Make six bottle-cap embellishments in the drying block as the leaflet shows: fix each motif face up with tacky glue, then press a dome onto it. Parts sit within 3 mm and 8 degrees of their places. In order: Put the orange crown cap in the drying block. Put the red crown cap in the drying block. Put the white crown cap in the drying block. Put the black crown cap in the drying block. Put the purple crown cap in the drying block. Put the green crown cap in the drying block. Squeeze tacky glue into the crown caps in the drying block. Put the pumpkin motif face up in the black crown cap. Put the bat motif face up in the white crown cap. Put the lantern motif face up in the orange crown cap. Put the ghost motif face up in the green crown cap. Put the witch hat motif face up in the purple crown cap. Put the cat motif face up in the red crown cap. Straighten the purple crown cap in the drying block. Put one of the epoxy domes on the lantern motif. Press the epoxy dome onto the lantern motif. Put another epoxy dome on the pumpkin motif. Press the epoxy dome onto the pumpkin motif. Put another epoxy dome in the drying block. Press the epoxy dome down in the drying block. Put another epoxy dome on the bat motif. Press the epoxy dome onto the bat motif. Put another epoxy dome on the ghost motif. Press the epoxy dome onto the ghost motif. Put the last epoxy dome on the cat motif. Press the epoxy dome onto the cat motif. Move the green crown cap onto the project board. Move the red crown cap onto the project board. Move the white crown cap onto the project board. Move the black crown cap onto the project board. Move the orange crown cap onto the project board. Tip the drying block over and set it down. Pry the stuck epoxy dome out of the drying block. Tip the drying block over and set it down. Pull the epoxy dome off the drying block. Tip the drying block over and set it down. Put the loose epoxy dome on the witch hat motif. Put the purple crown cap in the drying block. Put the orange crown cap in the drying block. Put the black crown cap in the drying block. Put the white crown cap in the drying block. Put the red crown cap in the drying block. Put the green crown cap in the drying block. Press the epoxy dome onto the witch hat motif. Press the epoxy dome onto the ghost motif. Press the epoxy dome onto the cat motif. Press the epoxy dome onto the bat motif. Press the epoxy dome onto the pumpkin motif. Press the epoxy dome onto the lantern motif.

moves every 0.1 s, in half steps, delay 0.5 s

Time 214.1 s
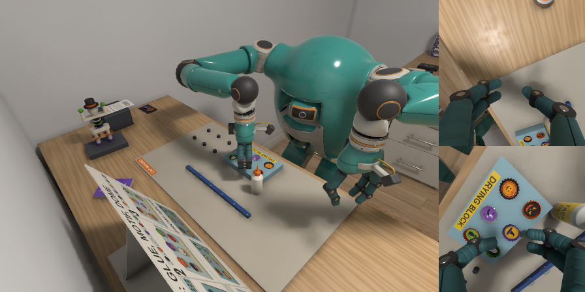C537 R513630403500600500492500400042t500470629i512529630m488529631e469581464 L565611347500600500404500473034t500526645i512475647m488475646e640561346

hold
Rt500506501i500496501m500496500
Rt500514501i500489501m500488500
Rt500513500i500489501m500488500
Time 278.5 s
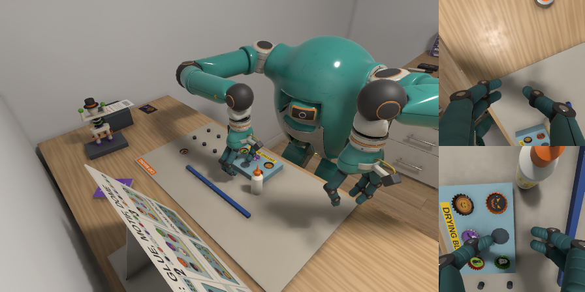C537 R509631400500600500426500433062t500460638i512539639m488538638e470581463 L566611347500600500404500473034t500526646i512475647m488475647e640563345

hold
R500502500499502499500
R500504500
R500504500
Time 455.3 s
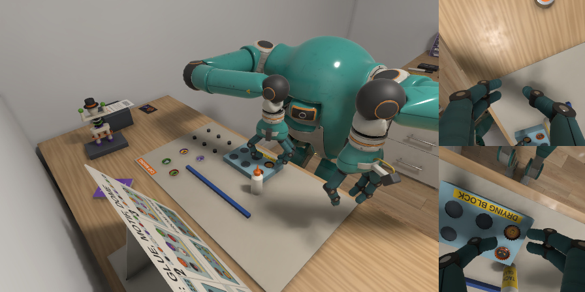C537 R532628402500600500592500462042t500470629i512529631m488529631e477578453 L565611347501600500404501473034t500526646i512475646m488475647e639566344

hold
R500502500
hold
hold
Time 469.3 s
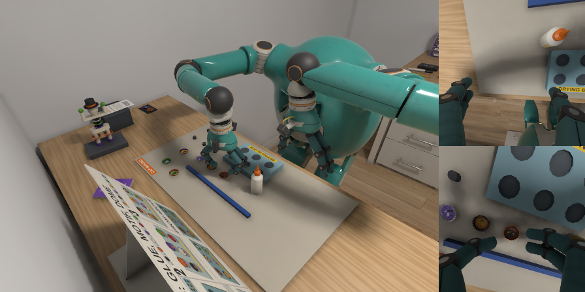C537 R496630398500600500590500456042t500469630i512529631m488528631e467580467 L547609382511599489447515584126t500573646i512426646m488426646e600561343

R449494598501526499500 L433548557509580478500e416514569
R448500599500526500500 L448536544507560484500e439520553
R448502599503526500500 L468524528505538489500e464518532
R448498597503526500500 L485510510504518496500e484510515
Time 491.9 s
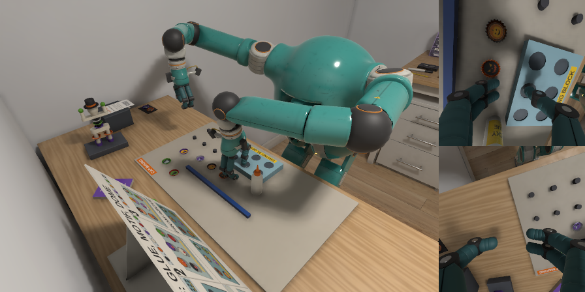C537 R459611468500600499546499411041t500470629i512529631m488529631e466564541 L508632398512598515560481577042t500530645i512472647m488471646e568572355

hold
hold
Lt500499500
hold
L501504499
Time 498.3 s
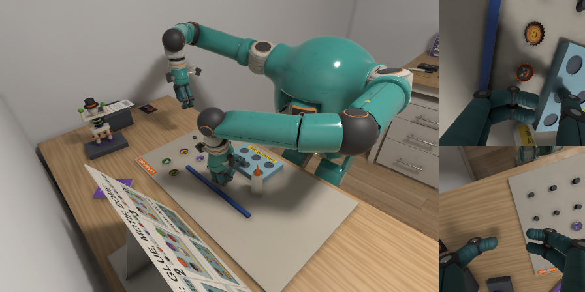C537 R459611468500600499546499411041t500470629i512529631m488529631e466564541 L499636388512598516560480577047t500585640i512521606m488521607e564576358

Lt500494504
L503502500
Lt500495503
hold
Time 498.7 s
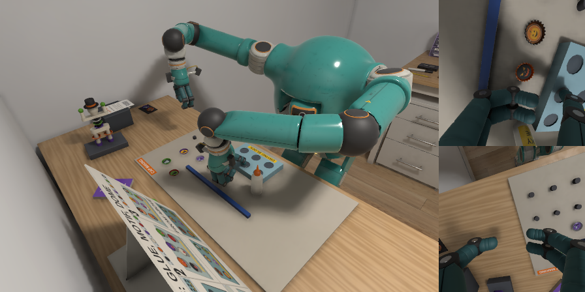C537 R459611467500600499546499411041t500470629i512529631m488529631e466564541 L499636388512598516560480577048t500586639i512521606m488521607e564576358

hold
L504504498
L506504497
L504504498
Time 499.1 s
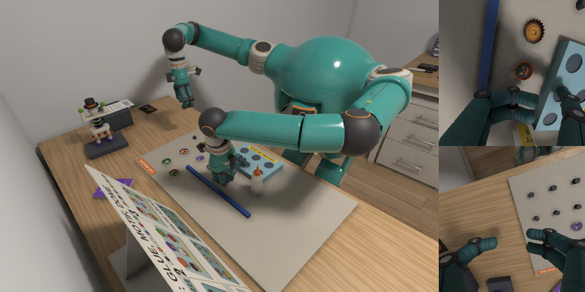C537 R459611467500600499546499411041t500470629i512529631m488529631e466564541 L500636388512598516560480577046t500584641i512521606m488521607e564576357

hold
hold
L501498499
L501494499
L493494499
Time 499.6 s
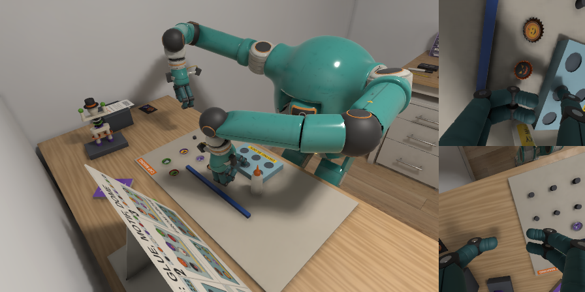C537 R459611468500600499546499411041t500470629i512529631m488529631e466564541 L500636388512598516560480578046t500584641i512521606m488521607e565576357

L483498501
L486506500
L494510500
L499508499
L500506500
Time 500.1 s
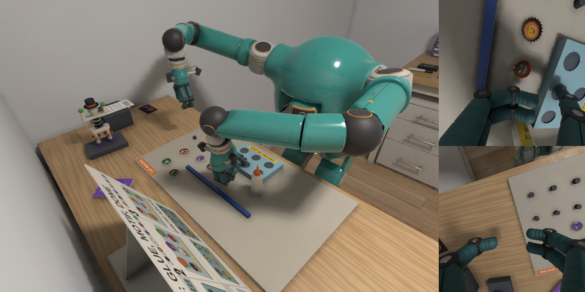C537 R459611467500600499546499411041t500470629i512529631m488529631e466564541 L500635388512598515560480577044t500581642i512521606m488521607e565575357

hold
hold
L500510500
L500514500
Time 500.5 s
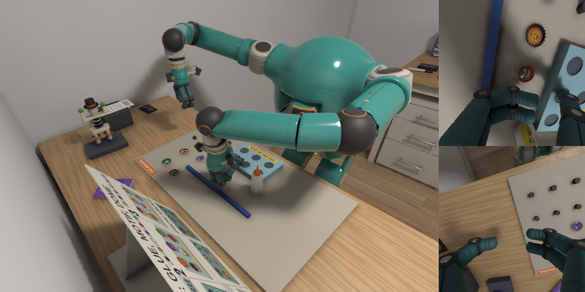C537 R459611467500600499546499411041t500470629i512529631m488529631e466564541 L498636388512598515561480577045t500583641i512521606m488521607e563576358

L501514501
hold
hold
L500512503
L500514503
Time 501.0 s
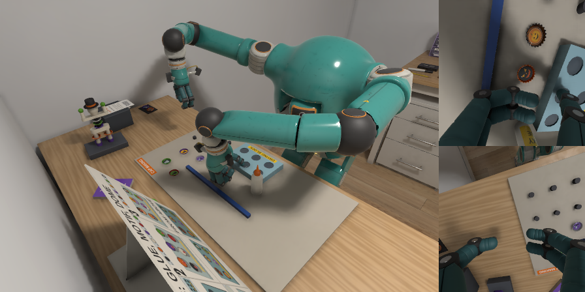C537 R459611467500600499546499411041t500470629i512529631m488529631e466564541 L498636388512598516560480577046t500584641i512521606m488521607e563576358

hold
hold
L506512503
L509512503
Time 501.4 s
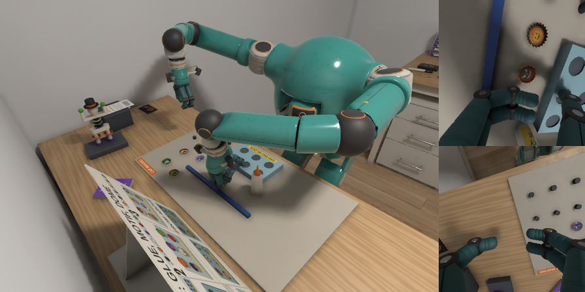C537 R459611467500600499546499411041t500470629i512529631m488529631e466564541 L498637388513598517560479577047t500585640i512521606m488521607e563577359

hold
hold
hold
hold
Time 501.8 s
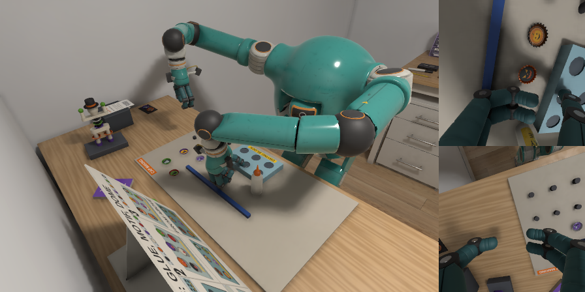C537 R459611467500600499546499411041t500470629i512529631m488529631e466564541 L498637388513598517560478577047t500585640i512521606m488521607e563577358

L507512501
L508512500
L508514500
hold
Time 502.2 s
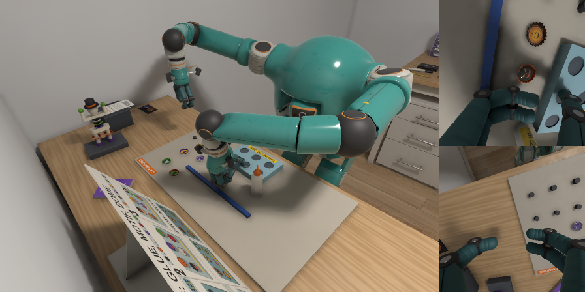C537 R459611467500600499546499411041t500470629i512529631m488529631e466564541 L498637388513598517560478577047t500585640i512521606m488521607e563577358

hold
L508514500
L511514500
hold
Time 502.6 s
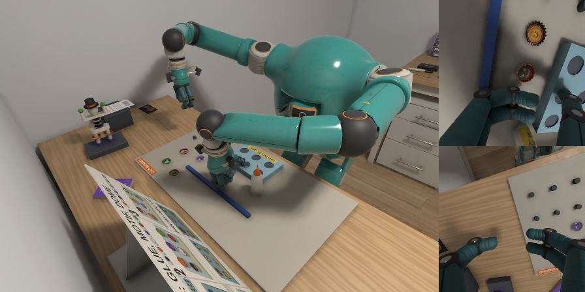C537 R459611468500600499546499411041t500470629i512529631m488529631e466564541 L499637388513598518560478577047t500585640i512521606m488521607e564577358

hold
hold
L511512500
L511508500
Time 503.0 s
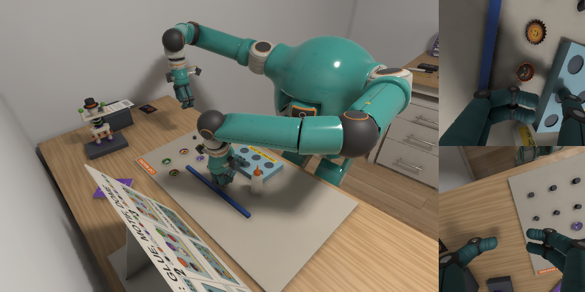C537 R459611468500600499546499411041t500470629i512529631m488529631e466564541 L499637388513598518559478578047t500585640i512521606m488521607e564577357

L511504500
L508496500
L507490498
L503484497
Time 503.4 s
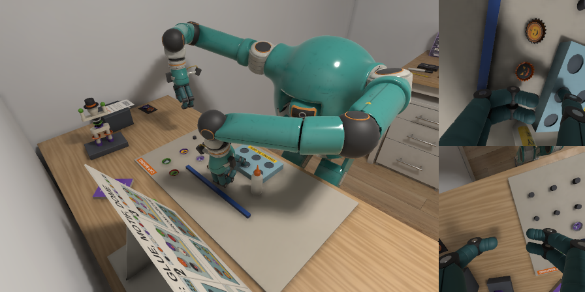C537 R459611468500600499546499411041t500470629i512529631m488529631e466564541 L500637388513598518559478578047t500585640i512521606m488521607e564577357

L499478499
L499476501
L499484501
hold
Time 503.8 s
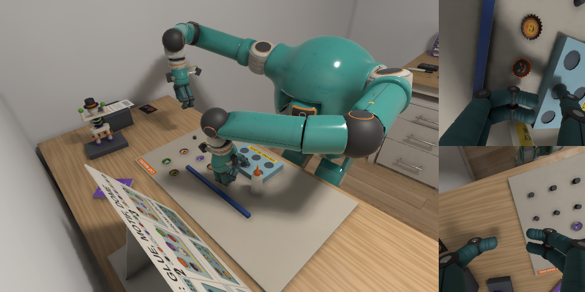C537 R459611467500600499546499411041t500470629i512529631m488529631e466564541 L502635388512598516560480577044t500582642i512521606m488521607e566576356

hold
hold
L500476500
L504454507497502500500e502468504
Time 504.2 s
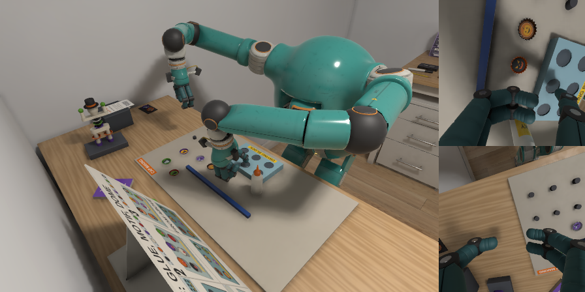C537 R459611467500600499546499411041t500470629i512529631m488529631e466564541 L502631388512598515560481577043t500580643i512521606m488521607e566573356

L528456549480512495500e488454519
L557472594463522490500e469446539
L567480615454526487500
L564486607456524486500
L539492564474514490500
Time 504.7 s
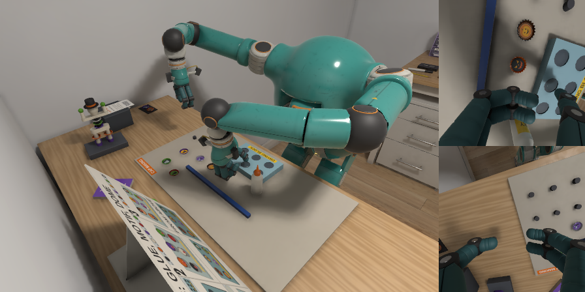C537 R459611467500600499546499411041t500470629i512529631m488529631e466564541 L501627388512598515561481577042t500580643i512521606m488521607e566570357

L513496521493504496500
hold
hold
Lt500490503i500484521m500484521
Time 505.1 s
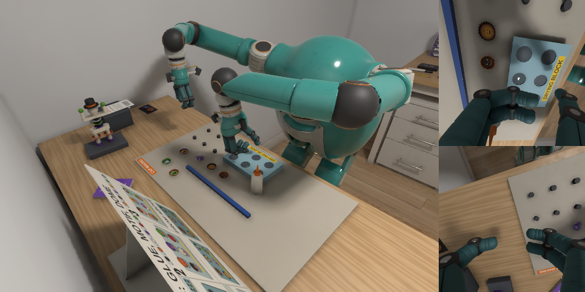C537 R459611467500600499546499411041t500470629i512529631m488529631e466564541 L512621405517598490570495571043t500580643i512521606m488521607e560561364

Lt500480503i500424540m500425540
Lt500493501i500418537m500418537
Lt500503501i500431521m500432521
Lt500509500i500458500m500458500
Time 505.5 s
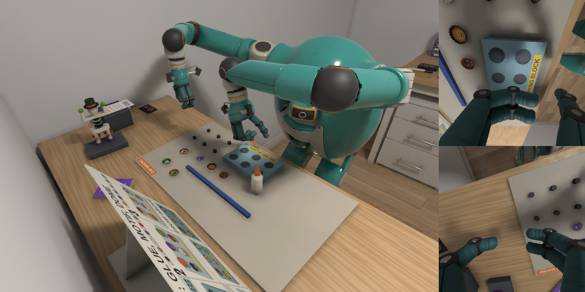C537 R459611467500600499546499411041t500470629i512529631m488529631e466564541 L517620412520595477574500567042t500580643i512521606m488521607e555558371

Lm500480497
Li500490497m500489497
hold
hold
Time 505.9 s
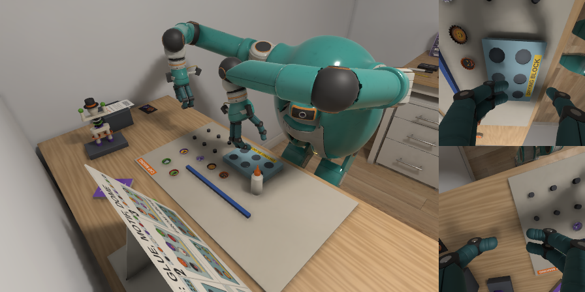C537 R459611467500600499546499411041t500470629i512529631m488529631e466564541 L517620413520595477574500567095t500567645i512455649m488456649e555558371

L500512500
L500522500
L500516500
L499506501
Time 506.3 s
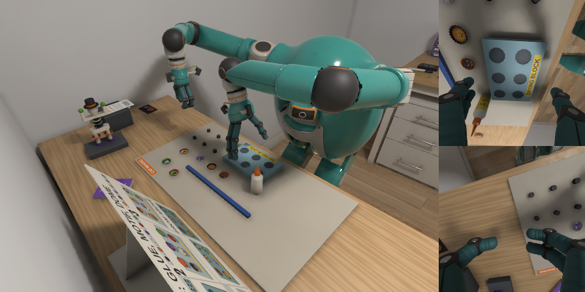C537 R459611467500600499546499411041t500470629i512529631m488529631e466564541 L517620413520595477574500567126t500575646i512427647m488427647e555558371

hold
hold
L507520496
L511540491
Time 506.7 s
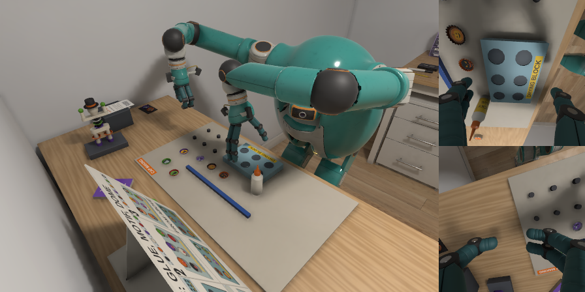C537 R459611467500600499546499411041t500470629i512529631m488529631e466564541 L517623412520595477574500567126t500575646i512426647m488426647e555560371

L510544490
L508534491
L505524494
L504516496
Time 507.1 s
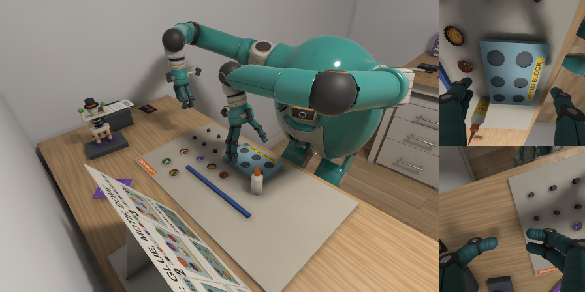C537 R459611467500600499546499411041t500470629i512529631m488529631e466564541 L517624413520595477574500567126t500575646i512426647m488426647e555561370

L503510497
hold
hold
hold
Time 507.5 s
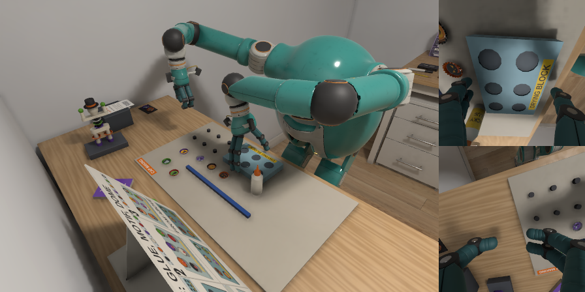C537 R459611467500600499546499411041t500470629i512529631m488529631e466564541 L519632411520595477574500567126t500575646i512426647m488426647e555565368

Lt500492500i500509500m500508500
Lt500488500i500512500m500512500
Lt500489500i500511500
Lt500491499i500512500m500510499
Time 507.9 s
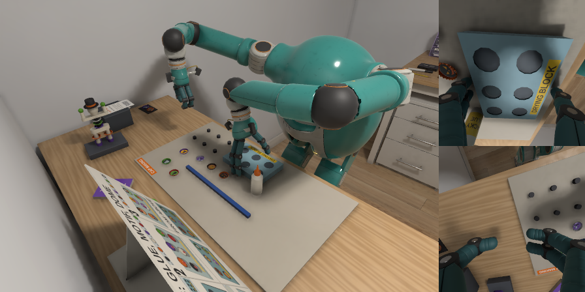C537 R459611467500600499546499411041t500470629i512529631m488529631e466564541 L519634410520595477574500567126t500575646i512427647m488426647e556566368

Lt500498500i500511500m500510499
Lt500495503i500507502m500506502
Lt500483504i500514503m500513503
Lt500472503i500520503m500519503
Li500521502m500520502
Lt500471500i500524501m500524501
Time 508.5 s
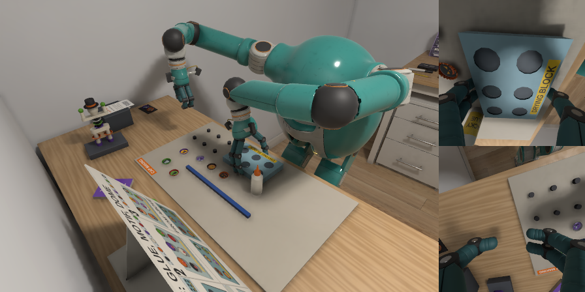C537 R459611467500600499546499411041t500470629i512529631m488529631e466564541 L519634410520595477574500567109t500564645i512438646m488438646e556566368

hold
hold
L500496500
L500490500e500490503
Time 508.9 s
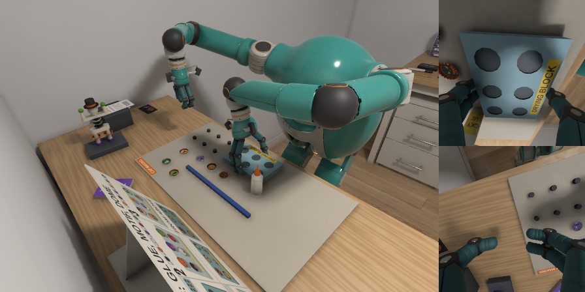C537 R459611467500600499546499411041t500470629i512529631m488529631e466564541 L519634410520595477574500567106t500562647i512439647m488439647e556566368

L500482500e500482506
L499474501e502482504
L497470503504500504500
L495466506509500508500
L492464509515500514500
L491470513522500518500
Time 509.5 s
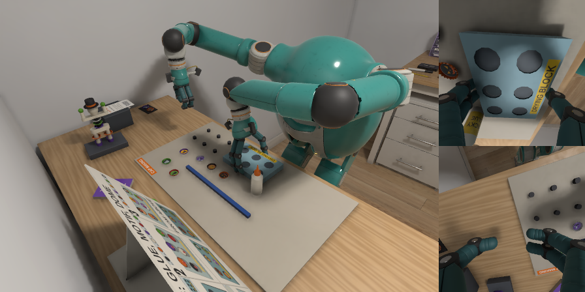C537 R459611467500600499546499411041t500470629i512529631m488529631e466565541 L519633410521595477574500567106t500562646i512439647m488439647e556564368

L489474515526500522500
L488474516528500523500
L488476516528500523500
L486478515526500525500
